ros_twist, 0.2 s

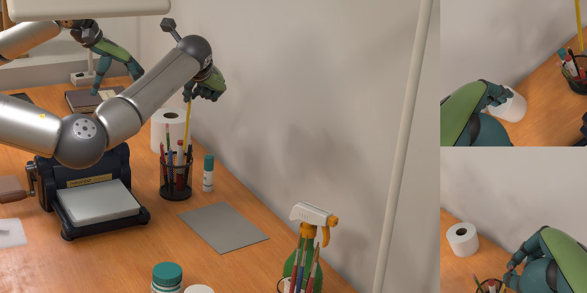R 689 18 1039, -20 49 -85, 92 40 1, 0, tips 15 38 124, 16 57 125, 6 44 69, -10 41 61, -21 40 55. L 570 226 989, 0 0 -100, -100 0 0, 96, tips 15 12 123, 21 -106 124, 4 -106 125, -13 -107 122, -28 -104 102. Camera 153 -1439 1665, 35 83 -44, 93 -37 5

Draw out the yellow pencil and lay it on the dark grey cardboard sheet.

right_twist: {linear: {x: 0.013, y: -0.127, z: -0.055}, angular: {x: -0.54, y: -0.20, z: 0.00}}
right_gripper: {position: 0.000}
right_thumb: {thumb_x: 0.000, thumb_y: 0.000, thumb_z: 0.000}
right_index: {index_x: 0.000, index_y: 0.000, index_z: 0.000}
right_middle: {middle_x: 0.000, middle_y: 0.000, middle_z: 0.000}
right_ring: {ring_x: 0.000, ring_y: 0.000, ring_z: 0.000}
right_little: {little_x: 0.000, little_y: 0.000, little_z: 0.000}
left_twist: {linear: {x: 0.000, y: 0.000, z: 0.000}, angular: {x: 0.00, y: 0.00, z: 0.00}}
left_gripper: {position: 0.096}
left_thumb: {thumb_x: 0.000, thumb_y: 0.000, thumb_z: 0.000}
left_index: {index_x: 0.000, index_y: 0.000, index_z: 0.000}
left_middle: {middle_x: 0.000, middle_y: 0.000, middle_z: 0.000}
left_ring: {ring_x: 0.000, ring_y: 0.000, ring_z: 0.000}
left_little: {little_x: 0.000, little_y: 0.000, little_z: 0.000}
